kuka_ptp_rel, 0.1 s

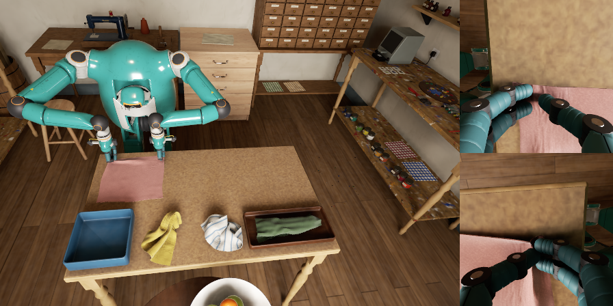R joints 75 52 -82 123 -105 79 89, 320 -121 16, -4 0 -100, -100 2 4, 0, tips 0 -4 140, 12 6 143, -12 6 143. L joints 67 49 -72 123 -108 87 86, 319 113 17, -4 -1 -100, 100 0 -4, 6, tips 0 11 144, 12 -13 146, -12 -12 146. Torso joints 484. Base. Camera 1329 250 1000, -71 15 -69, 15 99 7

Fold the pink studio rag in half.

R: PTP_REL {A1 0.04, A2 -0.05, A3 0.09, A4 -0.37, A5 0.40, A6 0.00, A7 -0.39}
R: SET_thumb({thumb_x 0.0, thumb_y 1.2, thumb_z 0.2})
R: SET_index({index_x 0.0, index_y -1.9, index_z 0.2})
L: PTP_REL {A1 0.03, A2 -0.06, A3 0.05, A4 -0.38, A5 0.31, A6 -0.02, A7 -0.33}
L: GRIP(6.1)
L: SET_thumb({thumb_x 0.0, thumb_y -1.3, thumb_z 0.2})
L: SET_index({index_x 0.0, index_y 1.1, index_z 0.3})
L: SET_middle({middle_x 0.0, middle_y 1.1, middle_z 0.4})
